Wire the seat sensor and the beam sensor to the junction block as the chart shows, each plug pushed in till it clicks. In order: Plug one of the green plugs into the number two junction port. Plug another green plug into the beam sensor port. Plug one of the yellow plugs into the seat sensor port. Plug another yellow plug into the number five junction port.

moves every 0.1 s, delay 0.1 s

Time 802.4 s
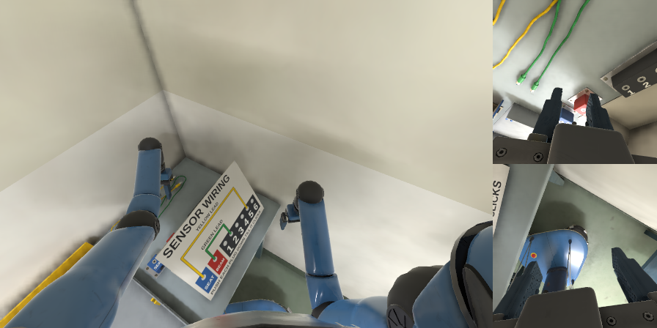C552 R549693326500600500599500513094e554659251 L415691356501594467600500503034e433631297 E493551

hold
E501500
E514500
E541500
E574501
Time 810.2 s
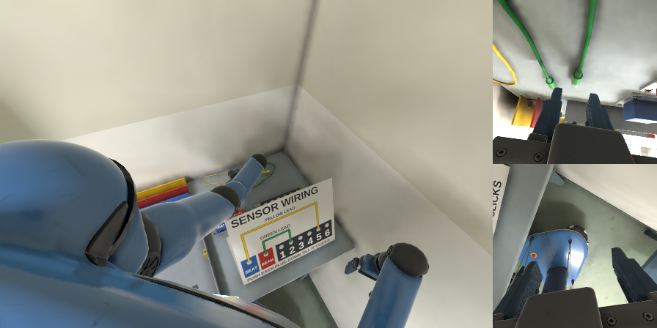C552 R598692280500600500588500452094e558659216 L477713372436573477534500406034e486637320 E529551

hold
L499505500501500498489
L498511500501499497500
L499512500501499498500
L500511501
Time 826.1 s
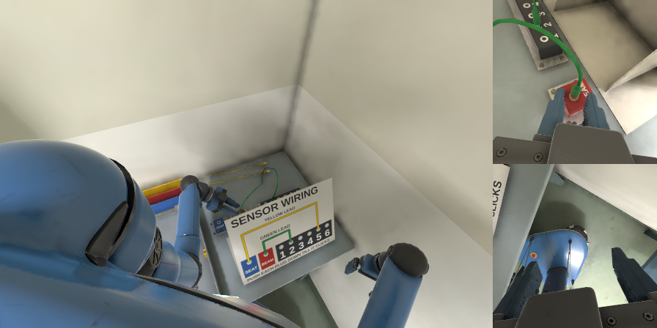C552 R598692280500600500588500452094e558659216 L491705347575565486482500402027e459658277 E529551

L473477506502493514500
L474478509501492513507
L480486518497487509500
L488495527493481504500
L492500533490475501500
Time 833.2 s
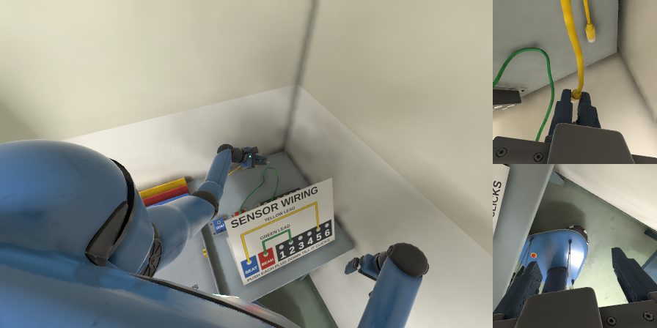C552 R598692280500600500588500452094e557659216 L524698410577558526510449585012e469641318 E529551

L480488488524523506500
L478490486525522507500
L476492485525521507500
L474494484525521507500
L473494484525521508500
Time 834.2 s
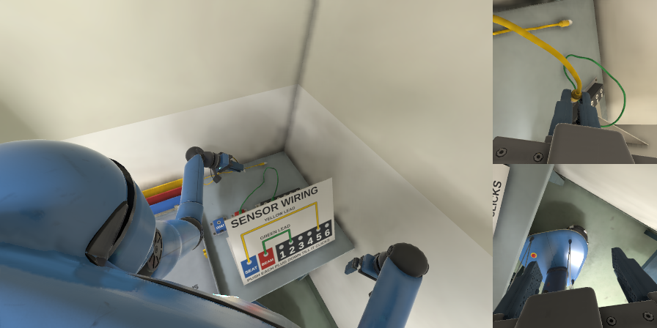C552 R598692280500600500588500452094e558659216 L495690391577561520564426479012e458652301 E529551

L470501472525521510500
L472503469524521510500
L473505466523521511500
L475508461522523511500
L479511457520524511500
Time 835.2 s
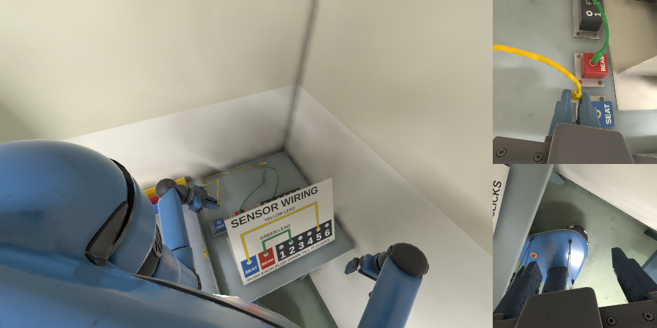C552 R598692280500600500588500452094e558659216 L471700347567574510520495402012e460659268 E529551

L501510471503512502500
L501505485501506501500
hold
L500501500
hold
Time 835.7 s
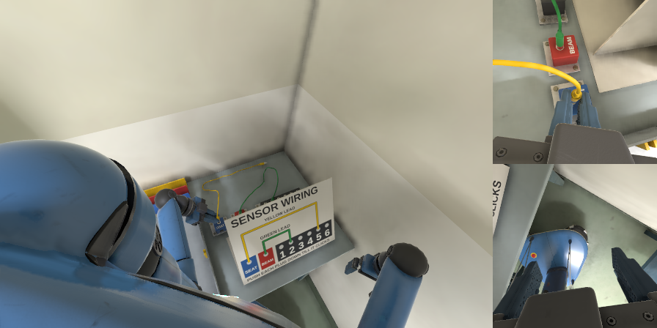C552 R598692280500600500588500452094e557659216 L472703336566575503504500400012e463659260 E529551

hold
L500503500
L500505500
L499505500
L499504500
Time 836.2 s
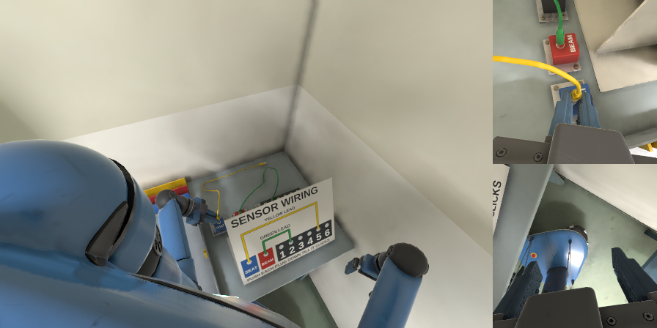C552 R598692280500600500588500452094e557659216 L472705336566575503504500400012e463659260 E529551

L500504500
L500505500
L500506500
L500507500
L500508500
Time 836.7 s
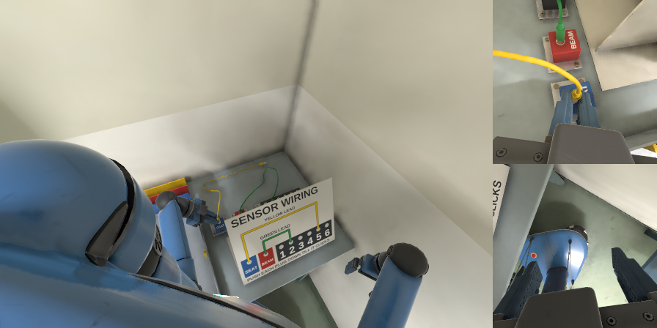C552 R598692280500600500588500452094e557659216 L471707337567575503504501400012e463659261 E529551

L501509500
L501509500
hold
hold
L500503500
L501501500499500501515
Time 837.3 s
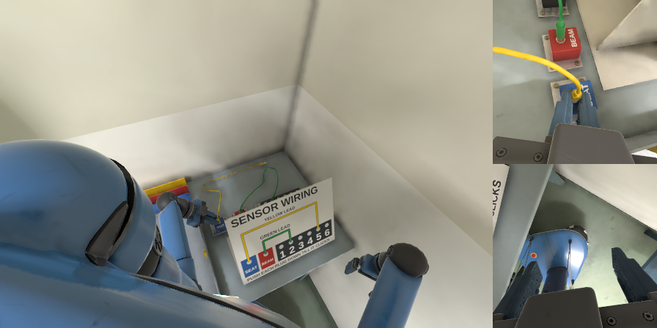C552 R598693280500600500588500452094e557659216 L471709337567574503504501400012e463659261 E529551

hold
hold
hold
hold
hold
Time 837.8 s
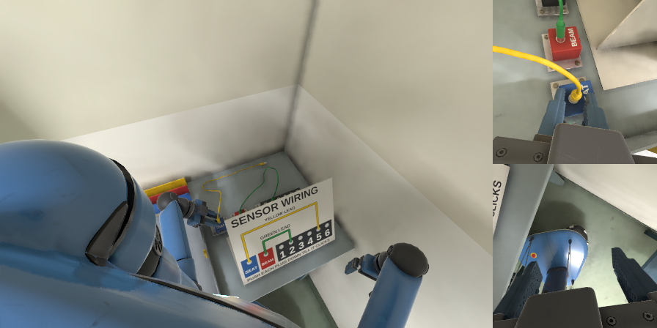C552 R598692280500600500588500452094e558659216 L472709336566575502504500400027e463659261 E529551

L498498500
L493493499500498502500
L488488499500495505500
L481481499500492508500
L475475499499490510500
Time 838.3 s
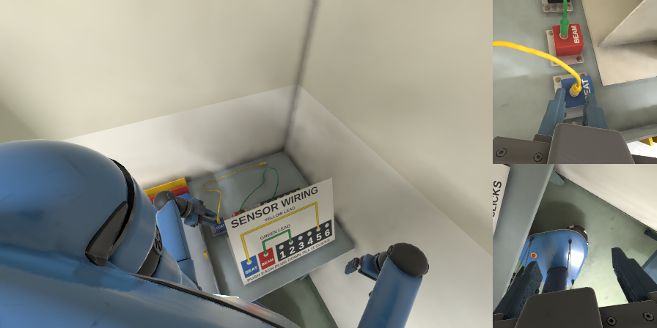C552 R598692280500600500588500452094e558659216 L468705336562578506509500400027e463659260 E529551

L474473499498490510500
L476474501497489509521
L487476509497487504500
L499479518497484498500
L506479523495481493500
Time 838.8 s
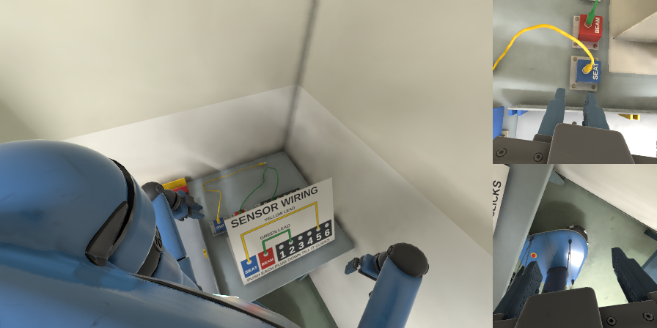C552 R598692280500600500588500452094e558659216 L457691338549586515533498405027e464659260 E529551

L510478526493479491500
L513480527491479490500
L515483526490479489500
L517484526489479489500
L518485526489480488500
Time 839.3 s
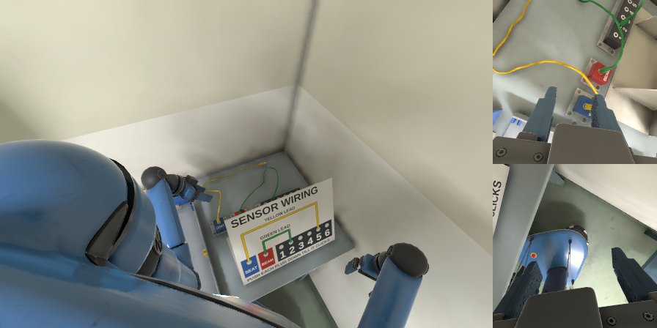C552 R598692280500600500588500452094e558659216 L464680353556580523565476428048e460659268 E529551

L519486528488480488500
L520486528487479488500
L520486529487478487500
L520486528488479486500
L516488523490484489500
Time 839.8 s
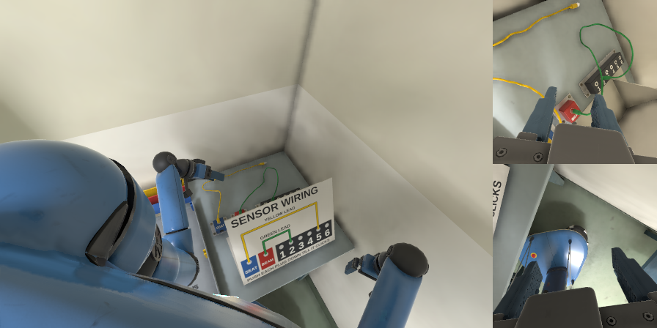C552 R598692280500600500588500452094e557659216 L475672369563572528577445467048e457658279 E529551

L512491516492488492500
L506495508
L501498502500498498500
hold
L500500499500500500500
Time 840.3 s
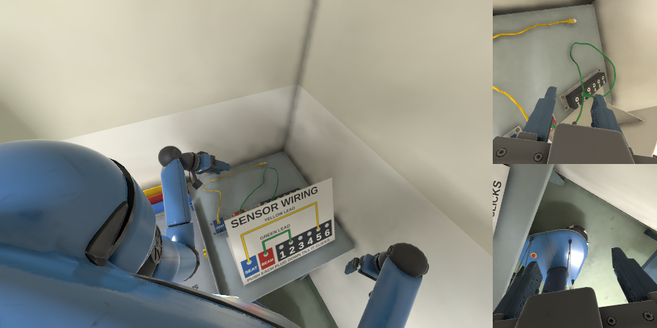C552 R598692280500600500588500452094e557659216 L479669375566568532574435484048e457657283 E529551

hold
hold
R500505500e500505500 L500505500e500505500
R500513500e500513500 L499513500e500513500
R500519500e500519500 L500519500e500519500
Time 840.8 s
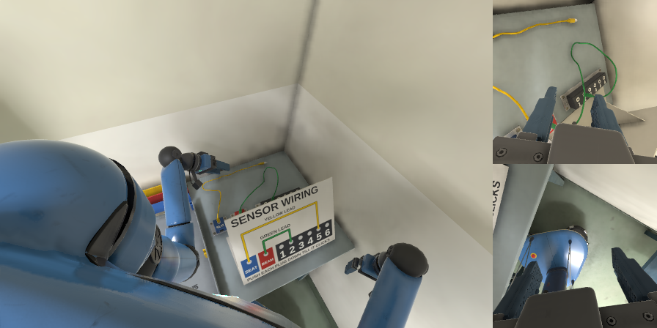C552 R598693280500600500588500452094e557658216 L479669375566568531574435484048e457656283 E529551

R500518500e500520500 L500518500e500520501
R500513500e500515500 L500513500e500515501
hold
hold
L500500499
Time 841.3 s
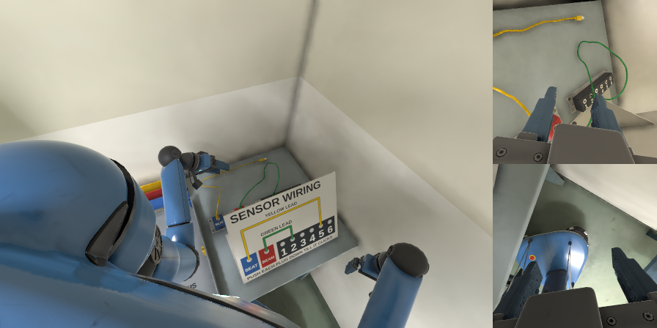C552 R598692280500600500588500452094e557659216 L479669375566568531574435484048e457657283 E529551

hold
hold
L511498504496498491506
L523495508491495482500
L527495512485493477500
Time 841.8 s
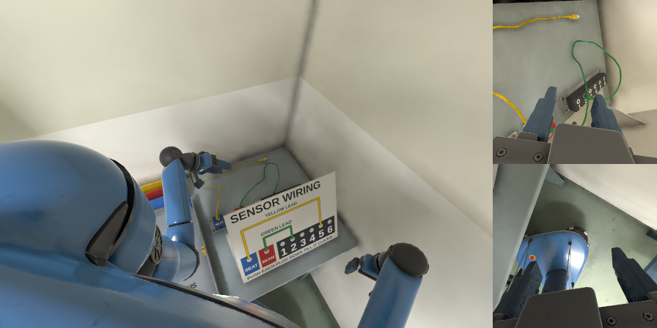C552 R598692280500600500588500452094e558659216 L483668376572563530568428489048e457657284 E529551

L528496514481493475500
L527496514479493475500
L525497515476494477500
L523498516474495479500
L522498516473496480500
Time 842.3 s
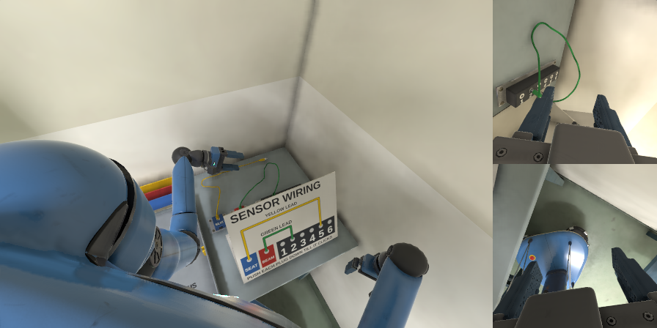C552 R598692280500600500588500452094e558659216 L498666384591535521529409530054e457655292 E529551

L522499517472496482500
L522500518471497484500
L523501519470497486500
L524503521469496488500
L526507523468494491500
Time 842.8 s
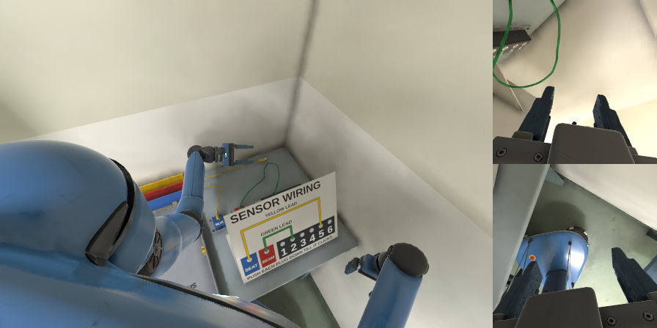C552 R598692280500600500588500452094e558659216 L510667394598514513499436577054e458649306 E529551

L528511525468493494500
L529519527469490497500
L527528529471486501500
L522537529474483506500
L516544529478480510500
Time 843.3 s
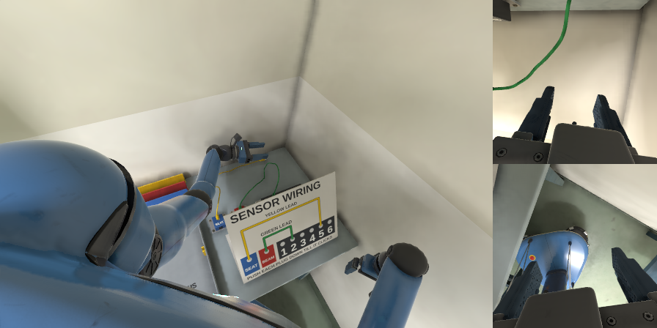C552 R598692280500600500588500452094e557659216 L526677409596517524477490597054e464641319 E529551

L507550528484477513500
L498550525490477516500
L492541520494481515500
L490529514498486512500
L492516508500492508500
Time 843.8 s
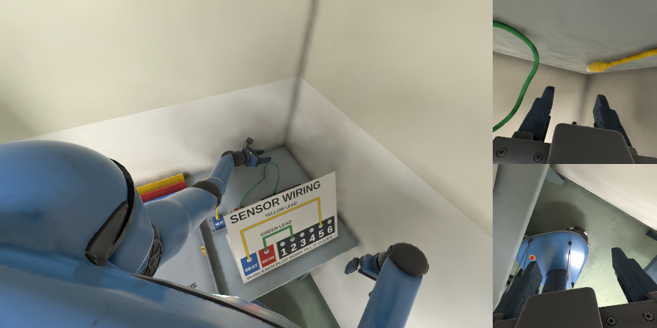C552 R598692280500600500588500452094e557659216 L527702422574545550443503582054e471637324 E529551

hold
hold
hold
L500504499497498504497
L501507499494497507500
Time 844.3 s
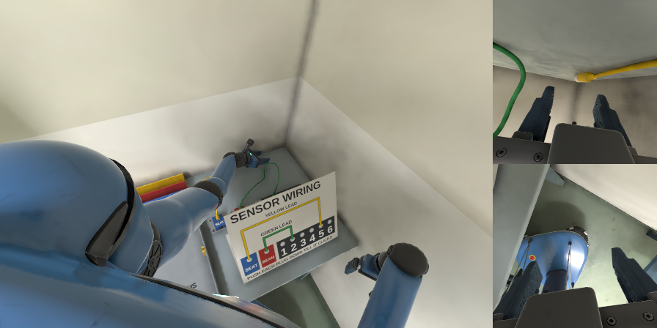C552 R598692280500600500588500452094e558659216 L526704424569550553439500579054e472636324 E529551

L501506501495496507500
L500505502496496506500
L500507502
L499510501499499501500
L499510500
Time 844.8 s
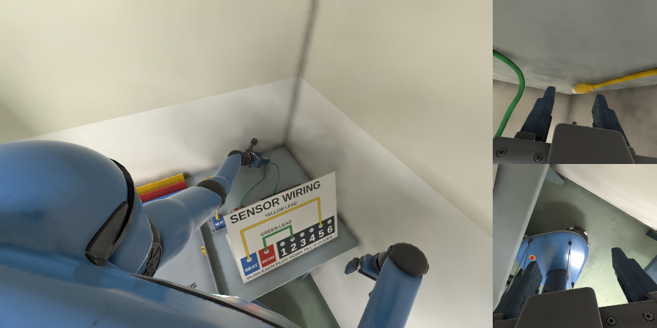C552 R598692280500600500588500452094e557659216 L526709424561560552434500576051e475636324 E529551

L499506500
hold
hold
hold
L499501500500500500460
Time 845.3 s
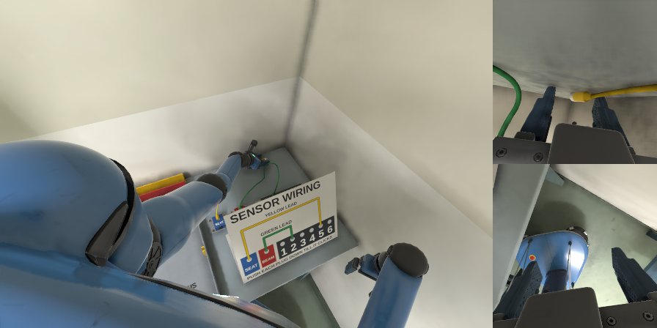C552 R598692280500600500588500452094e557659216 L526711424560560552434500575051e475633328 E529551

L500501500500500500460
L500501500500500501460
hold
L499501500500499500460
L499501501500499500470
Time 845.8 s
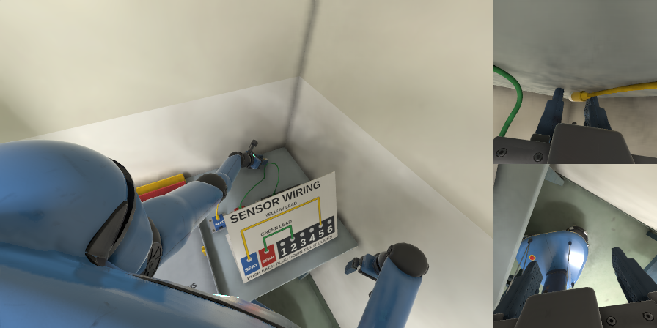C552 R598692280500600500588500452094e557659216 L526711424560560552434500575023e475632328 E529551

hold
hold
hold
hold
L501496501
L502491500501502501500
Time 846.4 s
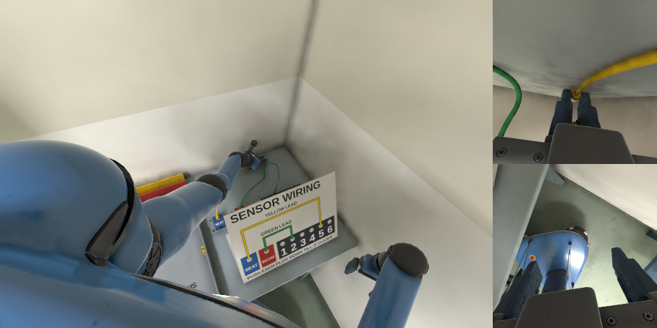C552 R598692280500600500588500452094e557659216 L526711424560560553434500575012e475633328 E529551

L508486497504509503500
L514484494508517505500
L519482492511523507500
L522480490513527508500
L522480489515528508500
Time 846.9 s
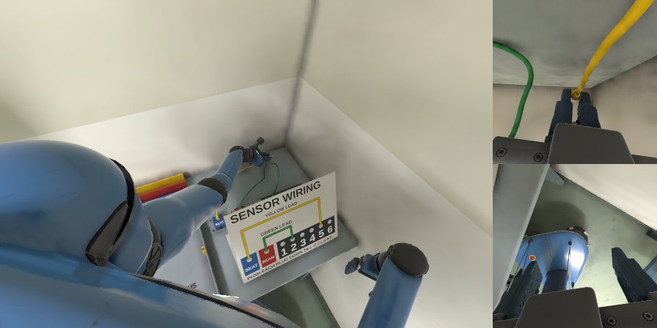C552 R598692280500600500588500452094e558659216 L533703421568560543459483589012e476635325 E529551

L521481488516528507500
L520481487517528507500
L519481487518528506500
L518482487519527505500
L517483487519526504500
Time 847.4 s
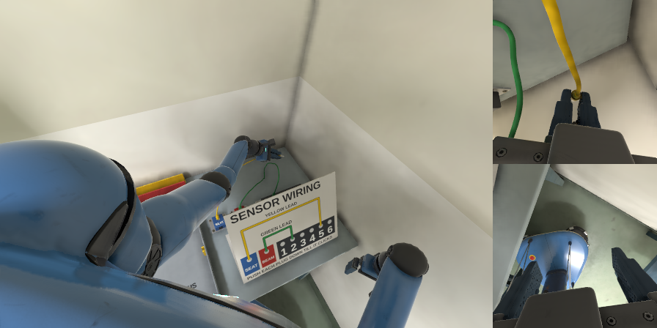C552 R598692280500600500588500452094e558659216 L544692415577559523512451586012e478631328 E529551

L516484486519526504500
L516485486520526504500
L515487486521526503500
L515487486521526502500
L514488485521525501500
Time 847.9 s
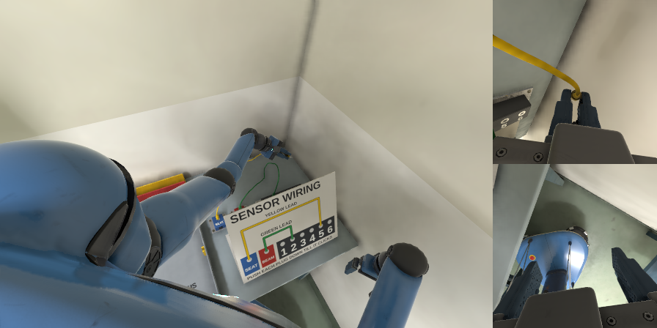C552 R598692280500600500588500452094e557659216 L553684407580559506551426544012e482628330 E529551

L513490485521525501500
L512492484521525501500
L512493484521525500500
L510494485521525499500
L509495485521525499500
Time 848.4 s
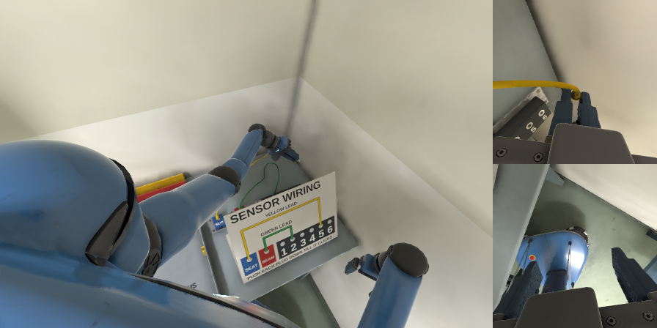C552 R598692280500600500588500452094e557659216 L560679399579561492559421484012e486627330 E529551

L508498484521525499500
L507499484521525498500
L505501484521525498500
L503503483521526498500
L501505483520526498500
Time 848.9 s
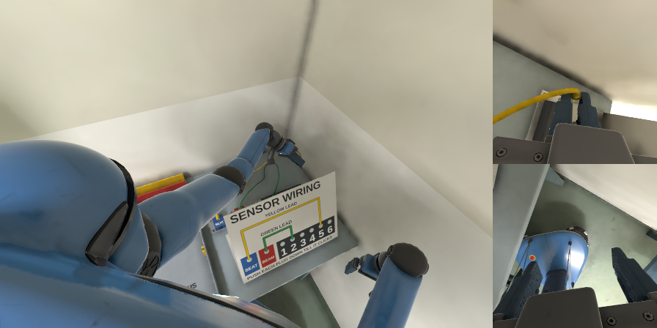C552 R598692280500600500588500452094e557659216 L564679390574565480535438430012e489626330 E529551

L500507484519526498500
L498509484519526497500
L495511484519527497500
L492513484519527497500
L490515484518528498500
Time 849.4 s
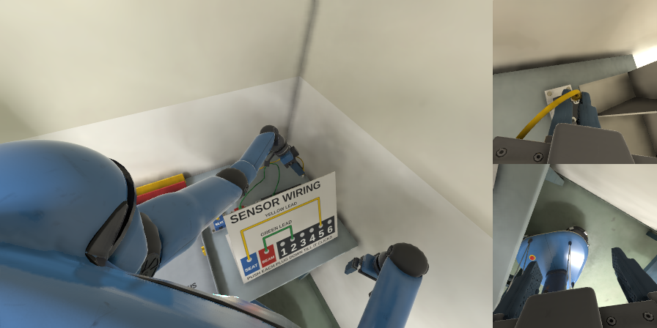C552 R598692280500600500588500452094e557659216 L563684381564571470488470405012e491626328 E529551

L487517485517528498500
L485518486516527498500
L486517488513522498500
L489512492509516499500
L494506496505509500500
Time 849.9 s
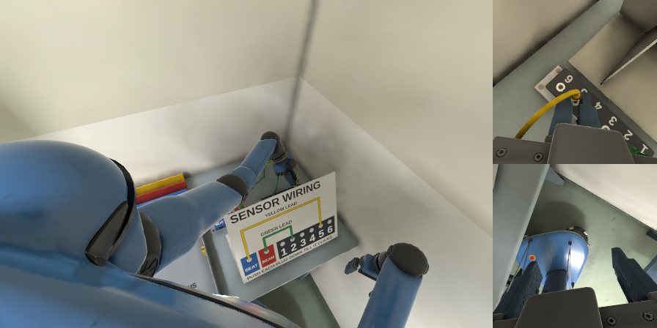C552 R598692280500600500588500452094e557659216 L555693373551578464444498417012e491630325 E529551

hold
L500500499
hold
hold
hold
L500502500
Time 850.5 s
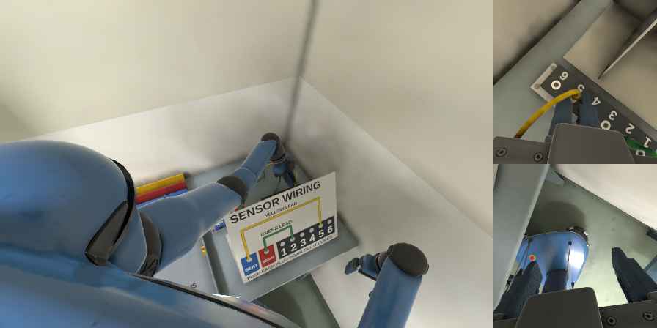C552 R598692280500600500588500452094e557659216 L554694373549579464440500420012e491630324 E529551

L500505500
L500505500
L500504500
L500504500
L500504500
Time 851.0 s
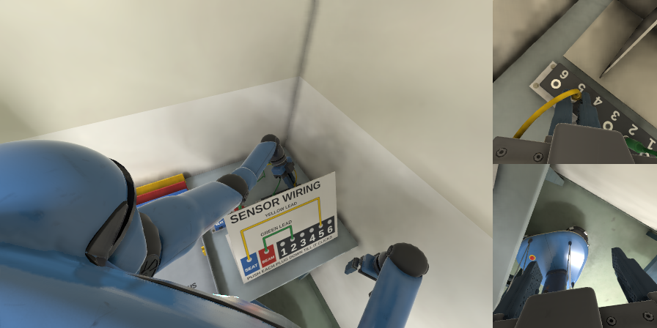C552 R598692280500600500588500452094e557659216 L555697373549579463440500420012e491629325 E529551

L500505500
L500507499
L500508499
L500509499
L500509499
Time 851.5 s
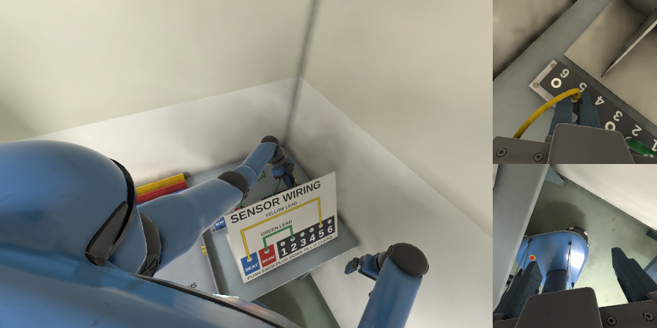C552 R598692280500600500588500452094e558659216 L555698373549579463440500420012e492628327 E529551

hold
hold
hold
hold
L500502499
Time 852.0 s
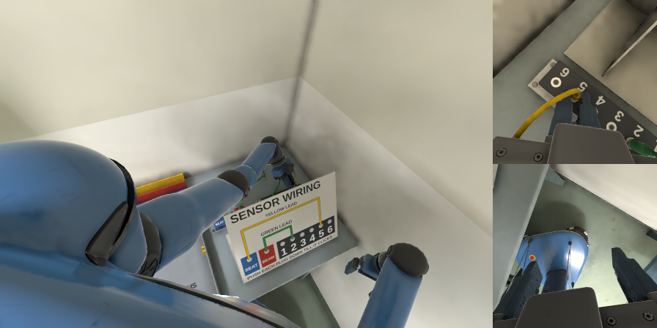C552 R598692280500600500588500452094e558659216 L555700373549579463440500420012e492627327 E529551

L500500500500500501515
hold
hold
hold
hold
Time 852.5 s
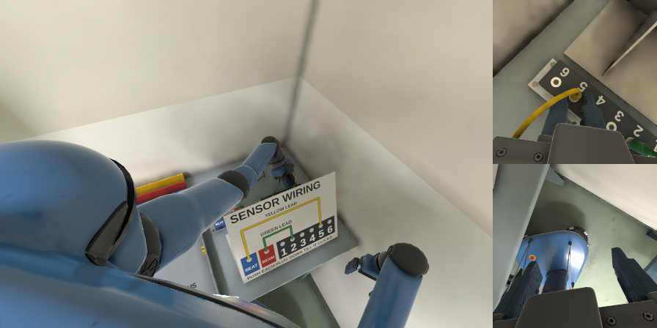C552 R598692280500600500588500452094e557659216 L555700373549579463440499420027e492627327 E529551

hold
L499499500
L496493502501500501500
L492485506502500502500
L487477509503500504500
L483471512504500505500
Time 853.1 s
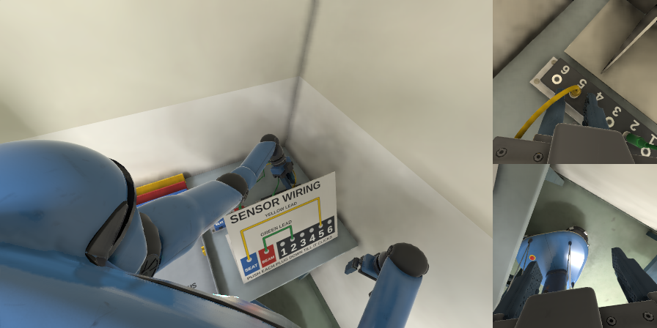C552 R598692280500600500588500452094e557659216 L553696374547581465440500420027e491629325 E529551

L482468513504500505500
L483468513503500505523
L490470507500502502500
L499470501496504498500
L502468497495505495500
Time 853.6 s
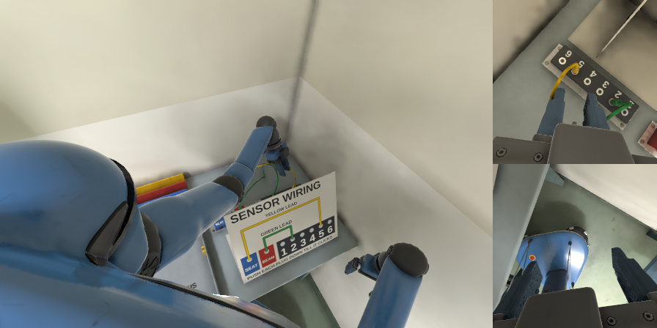C552 R598692280500600500588500452094e558659216 L544679380540586469440500420035e488630325 E529551

L501468495496504493500
L501475495498501493500
L500485496500500495500
L500494498501500498500
hold
